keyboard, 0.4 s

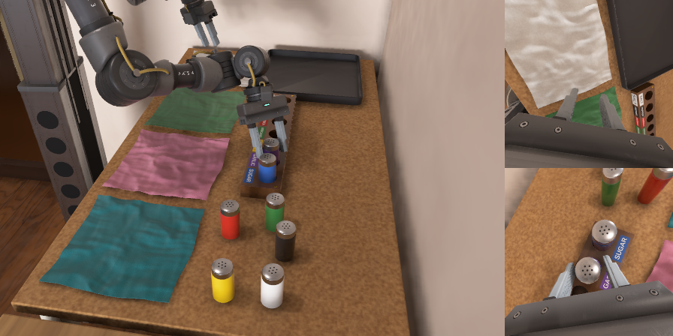R 47 607 867, 22 86 -45, -90 0 -44, 52. L -132 543 1376, 34 94 -6, 72 -30 -63, 40. Base. Camera 677, 0 61 80, 100 0 0

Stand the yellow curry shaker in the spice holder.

R> a5 r47 s20
